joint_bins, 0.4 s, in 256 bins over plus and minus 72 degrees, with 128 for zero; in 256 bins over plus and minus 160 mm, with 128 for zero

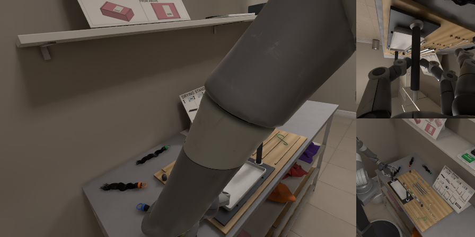R joints -58 75 -21 88 -43 72 40, 491 138 128, 7 -83 -55, 100 7 2, 16, tips 0 -21 176, 30 95 176, 0 19 178, -30 94 176. Torso joints 990. Base. Camera 314 541 588, 49 -76 -42, -86 -49 -12

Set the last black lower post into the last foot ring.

128 127 128 129 128 127 128 47 128 121 128 128 136 125 128 135 128 128 135 125 128 128 128 128
